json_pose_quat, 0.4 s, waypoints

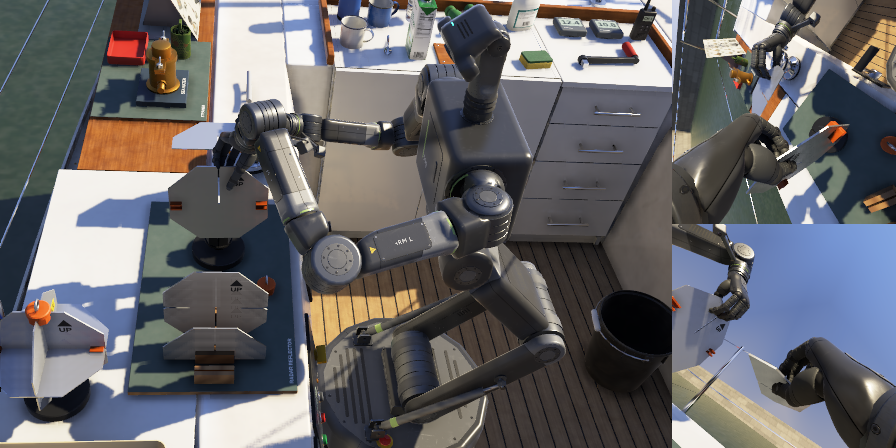R 495 -203 209, 87 46 -19, 12 17 98, 0, tips 17 35 125, 21 46 116, 5 46 113, -11 44 113, -22 45 101. L 519 38 276, 37 21 -91, 1 97 23, 0, tips 17 -32 125, 20 -44 114, 5 -43 111, -11 -44 113, -22 -44 101. Base. Camera 530 1277 1359, -14 -71 -69, -99 9 11
{"right": {"position": [0.495, -0.203, 0.209], "rotation": [0.354, 0.368, 0.678, 0.529], "gripper": 0.000, "thumb": [0.017, 0.035, 0.125], "index": [0.021, 0.046, 0.116], "middle": [0.005, 0.046, 0.113], "ring": [-0.011, 0.044, 0.113], "little": [-0.022, 0.045, 0.101]}, "left": {"position": [0.519, 0.038, 0.276], "rotation": [0.186, 0.026, 0.976, 0.110], "gripper": 0.000, "thumb": [0.017, -0.032, 0.125], "index": [0.020, -0.044, 0.114], "middle": [0.005, -0.043, 0.111], "ring": [-0.011, -0.044, 0.113], "little": [-0.022, -0.044, 0.101]}, "base": [0.000, 0.000, 0.000]}

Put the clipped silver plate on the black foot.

{"right": {"position": [0.494, -0.203, 0.210], "rotation": [0.355, 0.367, 0.678, 0.529], "thumb": [0.020, 0.073, 0.107], "index": [0.019, 0.033, 0.106], "middle": [0.005, 0.033, 0.102], "ring": [-0.011, 0.044, 0.114]}, "left": {"position": [0.518, -0.014, 0.275], "rotation": [0.192, 0.026, 0.975, 0.110], "thumb": [0.017, -0.062, 0.114], "index": [0.019, -0.033, 0.106], "middle": [0.005, -0.031, 0.100], "little": [-0.023, -0.045, 0.101]}}
